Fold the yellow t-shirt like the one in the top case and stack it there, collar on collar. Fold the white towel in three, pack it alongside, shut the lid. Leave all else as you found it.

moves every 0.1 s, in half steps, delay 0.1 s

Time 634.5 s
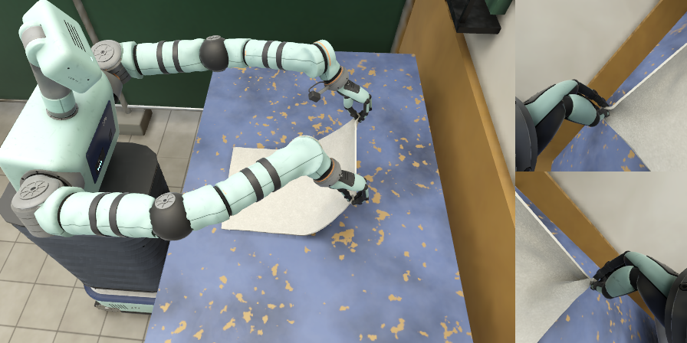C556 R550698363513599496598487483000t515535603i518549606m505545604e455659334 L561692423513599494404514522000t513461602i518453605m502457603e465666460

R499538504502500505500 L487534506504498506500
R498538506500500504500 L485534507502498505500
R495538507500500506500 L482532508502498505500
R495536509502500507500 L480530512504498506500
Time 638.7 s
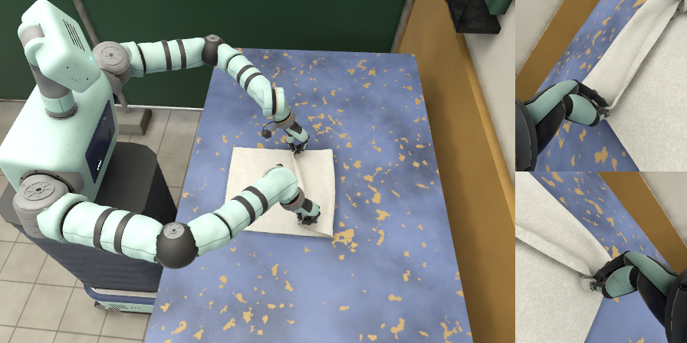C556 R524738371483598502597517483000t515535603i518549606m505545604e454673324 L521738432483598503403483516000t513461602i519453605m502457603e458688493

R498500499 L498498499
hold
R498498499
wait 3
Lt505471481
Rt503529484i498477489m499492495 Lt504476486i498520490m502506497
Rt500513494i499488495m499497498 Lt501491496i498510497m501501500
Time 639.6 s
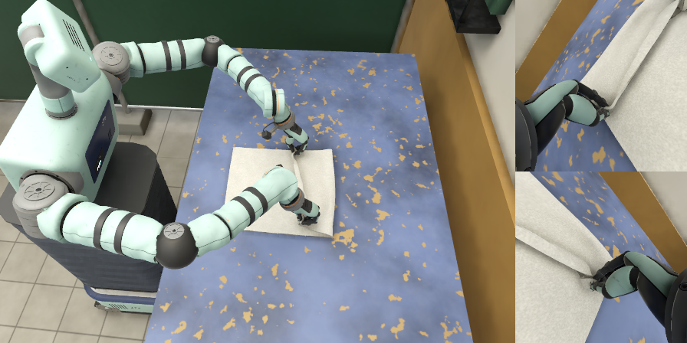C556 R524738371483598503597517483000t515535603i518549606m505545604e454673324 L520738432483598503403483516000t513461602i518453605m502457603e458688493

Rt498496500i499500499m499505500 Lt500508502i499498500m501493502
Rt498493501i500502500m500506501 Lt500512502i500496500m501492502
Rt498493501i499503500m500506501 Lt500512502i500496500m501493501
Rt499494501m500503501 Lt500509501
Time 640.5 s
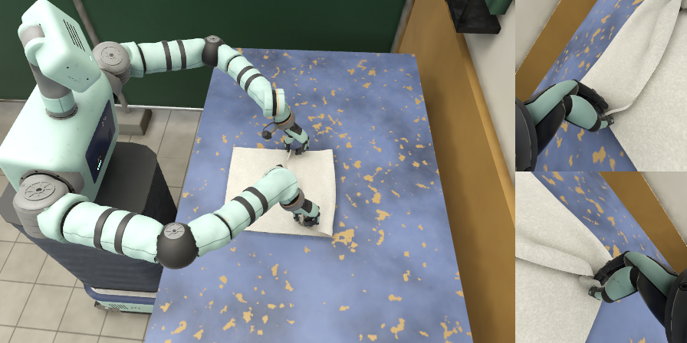C556 R524738371483598502597517483016t512525605i517553605m504554605e454673324 L521738432483598503403483516016t513475604i517447605m504446605e458688493

Rt500499500i500501500m500501500 Lt500502500i500498500m500498500
R496494499t500497500i500503500m500503500 Lt500503500i500497500m500497500
hold
R498496499
Lt500502500i500498500m500499500
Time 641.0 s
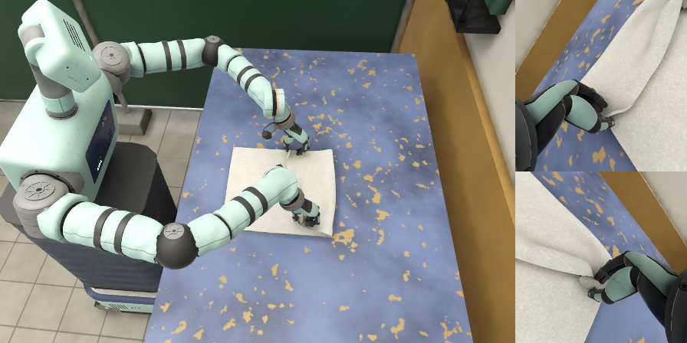C556 R524738371483598502597517483021t512522605i517556605m504556605e454673324 L521738432483598503403483516022t512478604i517444605m504443605e458688493

R497496501t501495500i500505500m500504500 Lt500503500i500496500m500497500
R497494501t501499500i500501500m500501500 L498496499t500501500i500498500m500499500
R500492500t500494500i500506500m500505500 Lt500506500i500495500m500494500
R500492500500498500500t500499500i500501500m500501500 L496494499500498500500t500502500i500499500m500498500
R500494500t500494500i500506500m500506500 Lt500507500i500494500m500494500
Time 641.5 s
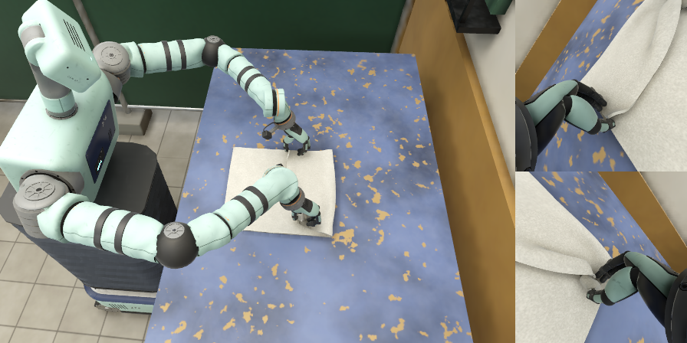C556 R524737371483598502597517484029t513518605i517560605m504560605e454673325 L521738432483598503403483516030t512482604i518439605m504439605e458688493

R500494500t500499500i500501500m500501500 L498496499t500501500i500499500m500499500
R500492500500498500500t500494500i500505500m500506500 L499496497500498500500t501506500i500494500m500494500
Rt500499500i501500500m500501500 Lt501501500i500499500m500499500
R499494497t500494500i500505500m500506500 Lt500506500i500494500m500494500
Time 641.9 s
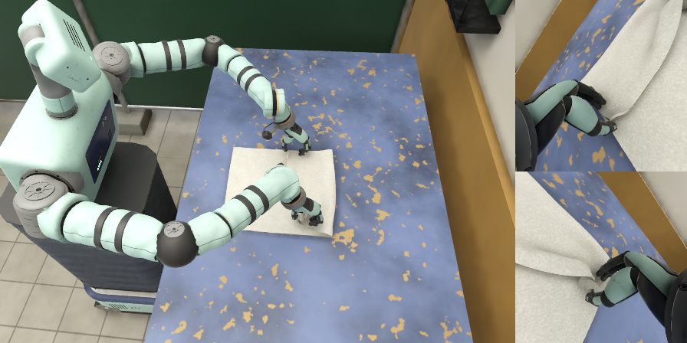C556 R525736371482598502597518485037t512514605i517564605m504565606e454672325 L521738432483598502403482514038t513486604i518435605m503435605e458688492

R499492497500498500500t500499500i500501500m500500499 L498494499500498500500t500501500i500499500m500499500
R500492500t500494500i500506500m500505500 Lt500506500i500494500m500494500
R500494500t500490500i500510500m500510500 L496496499t500509500i500491500m500491500
Rt500486500i500514500m500514500 Lm500492500
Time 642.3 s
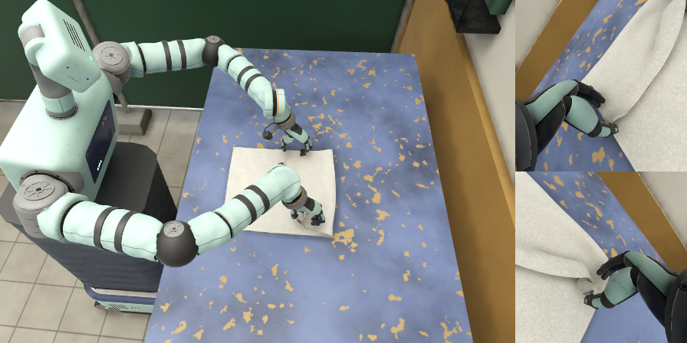C556 R525735371482598502597518486046t512510605i518569605m504569605e454672325 L521738431482598502402482513048t513491605i518430605m503430605e458688492

hold
hold
hold
hold
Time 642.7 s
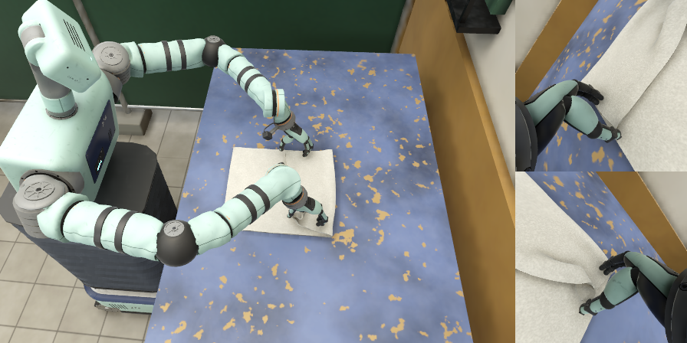C556 R525735371482598502597518486071t512497605i518581605m504581605e454672325 L520738431482598502402482513061t512497605i518424605m503424605e458688492

hold
R494488500501494498500i500499500m500498500 L494488500499498497500i500501500
R491482501500490496500t501503500i500497500 L489480500500498496500t500499500
R491478501500488496500t501517501i500489501m500494500 L482476502t500494500i500504500m500502500
R491480501500488496500t500503500i500496500m500496500 L476478501500500496500t500498500i500502500
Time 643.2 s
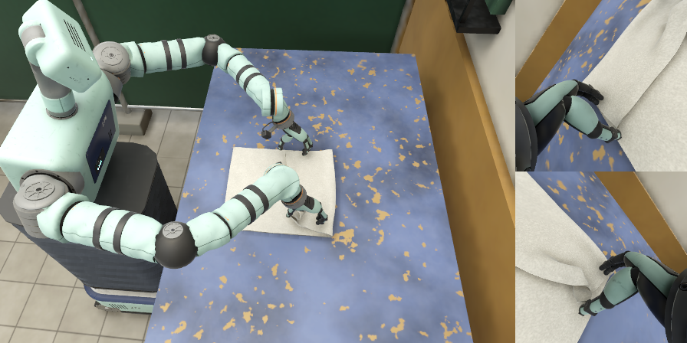C556 R524733371484599501598516491067t513499605i518578605m504579605e453670323 L519735432484599502402484512060t512497605i518424605m503424605e457686494

R491486501501490496500t500500499i500501500m500499500 L471480502500500496500t500492500i500505500m500503500
R491490501501490498500t500505500i500496500m500496500 L468482500500500496500t501500500i500501500
R491492501501486498500t500498499i500499499m500498500 L465482502500498496500t500501500
R489492502501484498500t500502499i500498499m500495500 L463484503500498496500t500502500i501500500m500502500
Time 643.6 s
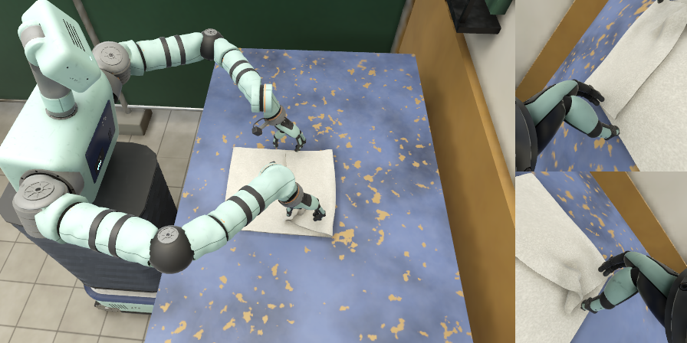C556 R523731372487599500599513500055t513507605i518573606m504574605e452669320 L513732432488599501401488512052t513492605i518428605m503427605e455684499

R486492503501484498500m500499500 L458486503500500496500i500501500
R486492503501482496500t500512500i500492500m500495500 L455488504500500496500t500498500i500502500m500502500
R486490503501480496500t500502500i500497500m500498500 L454490504500498496500t500493500i500505500m500502500
R486492503501478496500t500505500i500494500m500495500 L454490504500498496500t500498500i500502500m500502500
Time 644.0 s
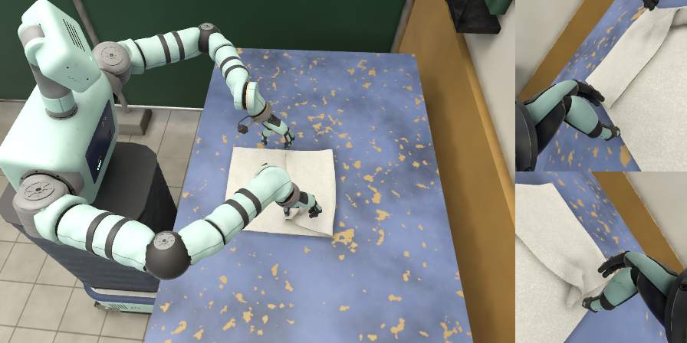C556 R521730372489599499598511513046t513511604i518569605m504570605e451669316 L504729433493600501401493511051t513493605i518429605m503429605e452683504

R486494503501478496500t500503500i500496500m500495500 L454492504500498494500t500494500i500504500m500503500
R483496504501480498500t500504500i500495500m500495500 L452494503500498494500t501487498i500509499m500506499
R483498504501480498500t500504500i500495500m500495500 L452496503500500496500t500498500i500502500m500501500
R486502503501480496500t500504500i500496500m500495500 L452498503500500496500t500503500m500501500
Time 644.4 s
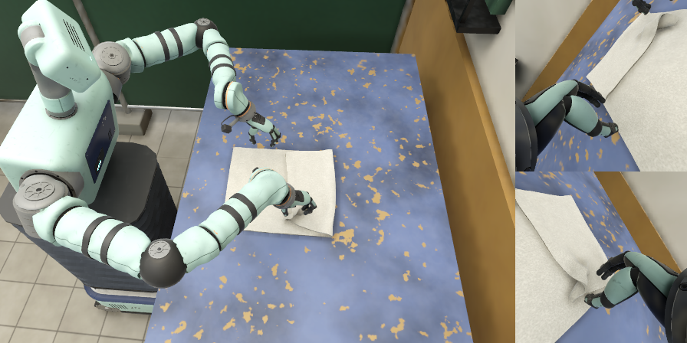C556 R518729373492600497595509529037t513514604i518564605m504565605e449670313 L494728433498600501401498510035t513483604i518437605m503433605e450682508

R491506501501482496500t500504500i500496500m500495500 L454498504500498494500
R493506502501484498500t500504500i500496500m500495500 L456498503500498494500t500502500i500499500m500502500
R494506500501486498500t500504500m500496500 L456502503500500496500
R496506500501490498500t500505499i500497499m500498499 L458504503500500496500t500499500i500501500m500502500
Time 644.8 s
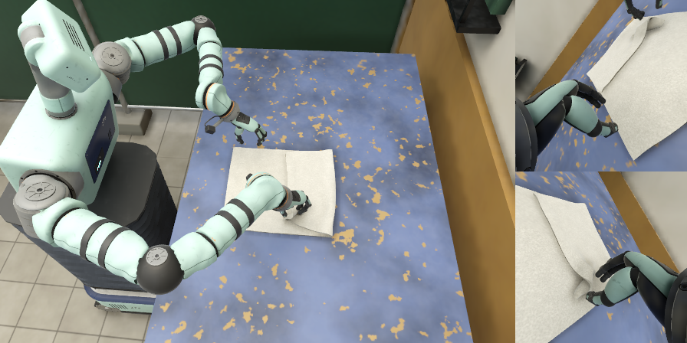C556 R516731374494600497590506542027t513519604i518559605m504559605e448671311 L485728434503600500400503509040t513487604i518434605m504434605e448682511

R496506499t501517495i500489497m500494498 L463504503500498496500t500495500i500504500
R496508499500498500500t500502500i500499500m500499500 L465506502500498496500t500498500i500502500m500502500
R498510499t501511497i500494499m500496499 L467508502t500492499i500505499m500503499
R498510499t499492502i500505502m500502501 L471510502499500497500t500501500i499500500m500499500
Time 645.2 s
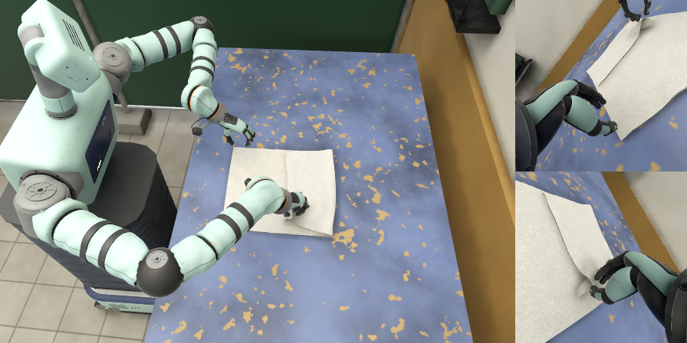C556 R516733374495600497589506546013t513528603i518553604m504555604e448673311 L477730435507600500401507508035t513484604i518437605m504436605e446684512

R497510501 L478512500500500496500t500501500i500499500m500500501
R497508501m500503501 L483512500m500500501
R498504499 L489506500m500501500
hold
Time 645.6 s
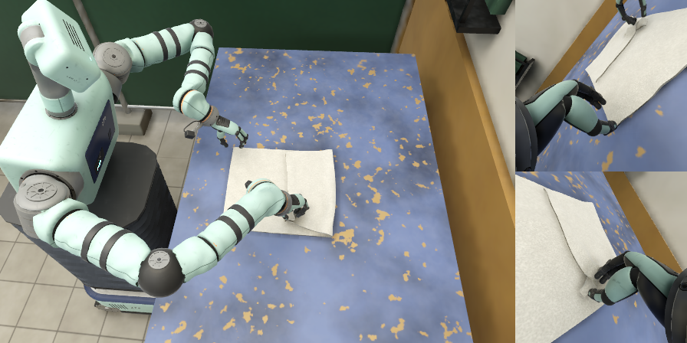C556 R516736374495600497589506546022t512522604i518556605m504557605e448674311 L473733435509600499401509508035t513484604i518437605m504436606e446686512

hold
hold
R494498498501500498500
R491498496
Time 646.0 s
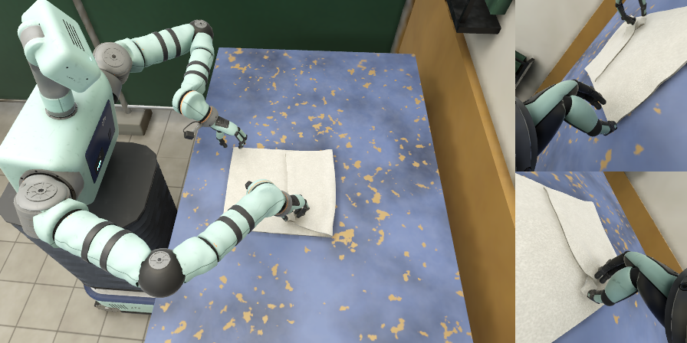C556 R516736373495600497589505546023t512521604i518557605m504557605e448674311 L473733435508600499401508508035t513484604i518437605m504437605e446686512

R486498497501502496500
R487498495502502494500
R487502495504502495500
R487506495504502495500
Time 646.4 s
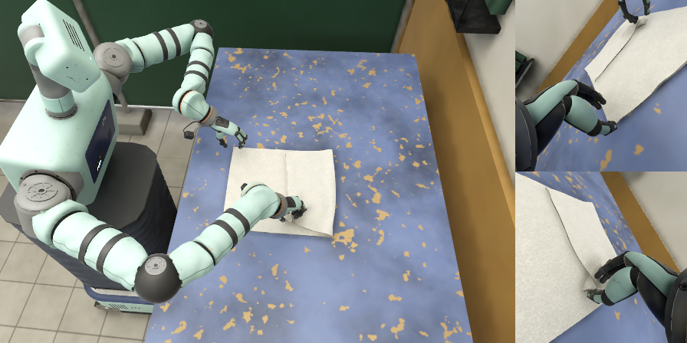C556 R514737373499600499590502545023t512521604i518557606m504557605e446675308 L473733435508600499401508508035t513484604i518437605m504437605e446686512

R489508496501502496500
R491508496501502496500
R493510497502502494500
R493510497
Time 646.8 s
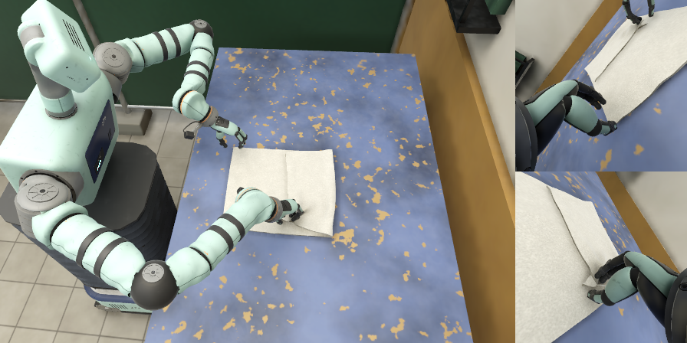C556 R512739372502600501590498543023t512521604i518557606m504557605e445677305 L473733435508600499401508508035t513484604i518437605m504437605e446686512

R494508498501502496500
R496506499
R496506499
R496506499500500500500i500498499
